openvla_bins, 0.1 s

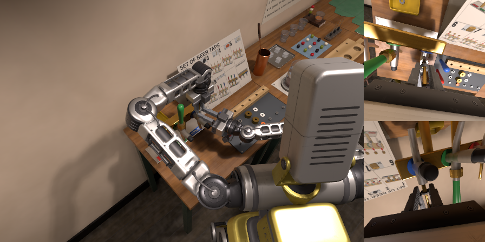R 89 -36 1077, -85 -43 31, -53 71 -47, 25. L 74 -58 1063, 3 57 82, 76 -54 35, 22. Base. Camera 1052, -3 -57 -82

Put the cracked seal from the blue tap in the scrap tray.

126 127 128 128 128 128 59 128 128 128 128 128 128 0 128 128 128
